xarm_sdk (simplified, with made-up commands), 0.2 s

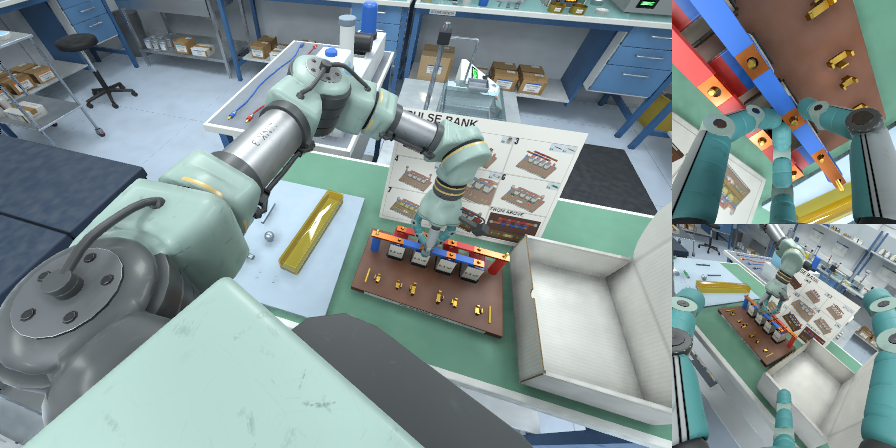R 279 -277 332, 52 84 -12, 84 -53 -11, 142, tips 0 -82 147, 71 41 147, -71 41 147. L 510 114 86, -17 -6 -98, -94 -28 18, 12, tips 0 23 147, 7 -7 142, -7 -6 141. Base. Head 39 51. Camera 84 46 634, 49 39 -78, 62 -78 0
right.set_servo_cartesian([278.7, -277.0, 331.8, -136.7, -80.8, 14.5])
right.set_gripper_position(850)
right.move_thumb(0.0, -81.8, 146.7)
right.move_index(70.7, 40.8, 146.7)
right.move_middle(-70.7, 40.8, 146.7)
left.set_servo_cartesian([510.5, 113.7, 86.0, 169.4, -0.7, -73.5])
left.set_gripper_position(74)
left.move_thumb(0.0, 23.1, 146.8)
left.move_index(6.9, -7.5, 142.2)
left.move_middle(-6.7, -6.5, 140.6)
base.move(0.0, 0.0, 0.0)
head.move(38.6, 51.1)

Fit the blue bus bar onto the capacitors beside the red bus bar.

right.set_servo_cartesian([278.9, -276.7, 331.9, -137.1, -80.9, 14.9])
left.set_servo_cartesian([510.4, 113.9, 85.0, 169.3, -0.7, -73.5])
left.set_gripper_position(72)
left.move_thumb(0.0, 22.5, 146.4)
left.move_index(6.1, -8.4, 142.6)
left.move_middle(-6.9, -7.5, 141.9)
